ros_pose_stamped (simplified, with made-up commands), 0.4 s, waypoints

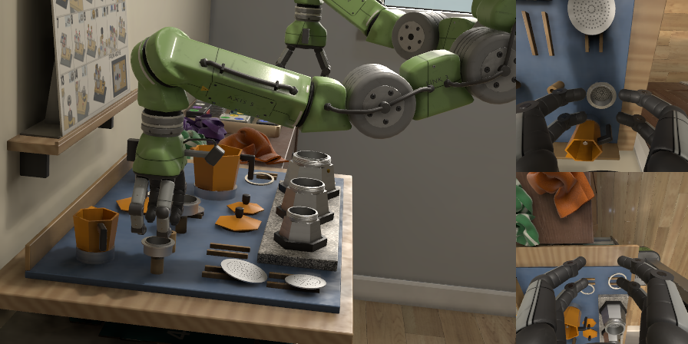R 418 -431 1021, 0 1 -100, -100 -1 0, 45, tips 19 -30 147, 18 31 146, -18 30 147, -18 -30 146. L 581 292 908, 0 0 -100, 1 100 0, 41, tips 18 29 130, 18 -29 131, -18 -29 130, -18 29 131. Base. Camera 344 1445 1329, 8 -96 -26, -99 -10 8
right_pose: {position: {x: 0.4179, y: -0.4305, z: 1.0209}, orientation: {x: -0.711, y: 0.703, z: 0.002, w: 0.002}}
right_gripper: {position: 0.0450}
right_thumb: {thumb_x: 0.0187, thumb_y: -0.0305, thumb_z: 0.1470}
right_index: {index_x: 0.0184, index_y: 0.0306, index_z: 0.1464}
right_middle: {middle_x: -0.0184, middle_y: 0.0304, middle_z: 0.1467}
right_ring: {ring_x: -0.0184, ring_y: -0.0300, ring_z: 0.1464}
left_pose: {position: {x: 0.5808, y: 0.2917, z: 0.9080}, orientation: {x: -0.003, y: -1.000, z: 0.002, w: 0.002}}
left_gripper: {position: 0.0413}
left_thumb: {thumb_x: 0.0184, thumb_y: 0.0286, thumb_z: 0.1305}
left_index: {index_x: 0.0184, index_y: -0.0287, index_z: 0.1306}
left_middle: {middle_x: -0.0184, middle_y: -0.0288, middle_z: 0.1303}
left_ring: {ring_x: -0.0184, ring_y: 0.0286, ring_z: 0.1306}
base: {forward: 0.0000, left: 0.0000, turn_left: 0.000}

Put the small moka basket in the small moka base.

right_pose: {position: {x: 0.4176, y: -0.4312, z: 1.0208}, orientation: {x: -0.711, y: 0.703, z: 0.002, w: 0.002}}
right_index: {index_x: 0.0184, index_y: 0.0304, index_z: 0.1464}
right_middle: {middle_x: -0.0184, middle_y: 0.0307, middle_z: 0.1467}
right_ring: {ring_x: -0.0184, ring_y: -0.0297, ring_z: 0.1464}
left_pose: {position: {x: 0.5800, y: 0.2899, z: 0.8838}, orientation: {x: -0.003, y: -1.000, z: -0.001, w: -0.001}}
left_gripper: {position: 0.0419}
left_thumb: {thumb_x: 0.0184, thumb_y: 0.0284, thumb_z: 0.1305}
left_index: {index_x: 0.0184, index_y: -0.0291, index_z: 0.1307}
left_middle: {middle_x: -0.0184, middle_y: -0.0291, middle_z: 0.1304}
left_ring: {ring_x: -0.0184, ring_y: 0.0292, ring_z: 0.1304}
base: {forward: -0.0001, left: 0.0001, turn_left: 0.000}
